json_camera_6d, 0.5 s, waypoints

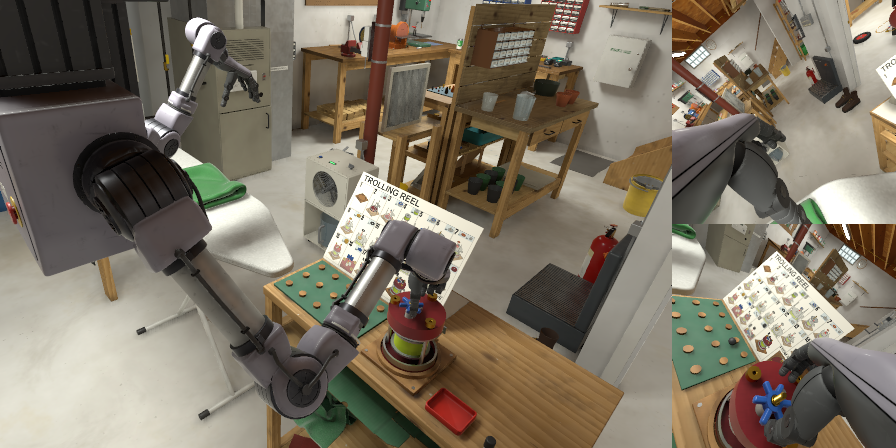R 176 169 971, -7 86 51, 32 -47 83, 59, tips 13 11 124, 24 85 126, 5 85 125, -11 40 66, -27 38 59. L -298 -385 1375, -7 86 51, -73 30 -61, 96, tips 15 12 123, 26 -105 124, 5 -106 125, -16 -106 122, -40 -102 103. Base. Camera 805, 7 -86 -51
{"right": {"position": [0.176, 0.169, 0.971], "rotation": [-0.946, -0.220, 0.238, 0.317, -0.468, 0.825], "gripper": 0.059, "thumb": [0.013, 0.011, 0.124], "index": [0.024, 0.085, 0.126], "middle": [0.005, 0.085, 0.125], "ring": [-0.011, 0.040, 0.066], "little": [-0.027, 0.038, 0.059]}, "left": {"position": [-0.298, -0.385, 1.375], "rotation": [0.678, 0.415, -0.607, -0.732, 0.301, -0.612], "gripper": 0.096, "thumb": [0.015, 0.012, 0.123], "index": [0.026, -0.105, 0.124], "middle": [0.005, -0.106, 0.125], "ring": [-0.016, -0.106, 0.122], "little": [-0.040, -0.102, 0.103]}, "base": [0.000, 0.000, 0.000]}

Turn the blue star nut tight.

{"right": {"position": [0.151, 0.147, 1.005], "rotation": [-0.971, -0.179, 0.158, 0.227, -0.486, 0.844], "gripper": 0.062, "thumb": [0.014, 0.009, 0.124], "index": [0.024, 0.084, 0.126], "middle": [0.005, 0.086, 0.125], "ring": [-0.011, 0.040, 0.066], "little": [-0.027, 0.038, 0.060]}, "left": {"position": [-0.299, -0.385, 1.375], "rotation": [0.678, 0.416, -0.606, -0.732, 0.301, -0.612], "gripper": 0.096, "thumb": [0.015, 0.012, 0.123], "index": [0.026, -0.105, 0.124], "middle": [0.005, -0.106, 0.125], "ring": [-0.016, -0.106, 0.122], "little": [-0.040, -0.102, 0.103]}, "base": [0.000, 0.000, 0.000]}
